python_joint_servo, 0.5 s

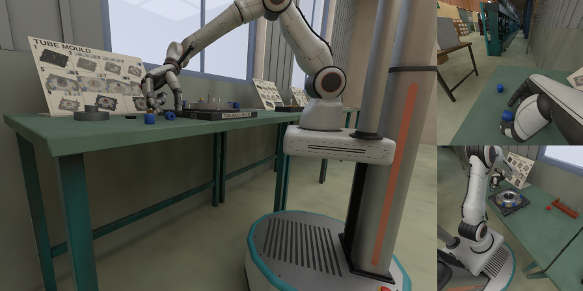R joints -15 30 92 33 75 -85, 548 337 855, -47 24 -85, 47 88 -1, 24, tips 21 35 176, 22 98 178, 9 62 105, -14 57 94, -30 55 85. Torso joints 378. Base. Camera 161 920 888, 33 -92 -21, -94 -34 3
arm.servo_j([-0.257, 0.527, 1.607, 0.577, 1.309, -1.491])
arm.gripper.move(0.024)
arm.move_thumb(0.021, 0.035, 0.176)
arm.move_index(0.022, 0.098, 0.178)
arm.move_middle(0.009, 0.062, 0.105)
arm.move_ring(-0.014, 0.057, 0.094)
arm.move_little(-0.030, 0.055, 0.085)
torso.move(0.378)
base.move(0.000, 0.000, 0.000)

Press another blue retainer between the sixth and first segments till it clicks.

arm.servo_j([-0.256, 0.552, 1.622, 0.608, 1.278, -1.517])
arm.gripper.move(0.023)
arm.move_thumb(0.021, 0.037, 0.176)
arm.move_index(0.021, 0.096, 0.178)
arm.move_little(-0.029, 0.055, 0.085)
